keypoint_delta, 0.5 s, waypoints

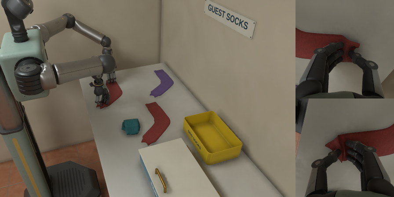R -309 997 1343, 4 100 5, 55 -6 83, 14, tips 0 -18 144, 23 12 147, 0 14 146, -23 11 147. L -289 997 1620, 2 100 -6, -37 6 93, 10, tips 0 18 144, 23 -11 147, 0 -10 147, -23 -11 147. Base. Camera 1017, 0 58 81, 100 1 0

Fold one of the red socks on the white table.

R503502504508499513493501490t500507501i500491500m500492500r500490500 L502503495503500490495501509t500493501i500509500m500509500r500509500 B500500500
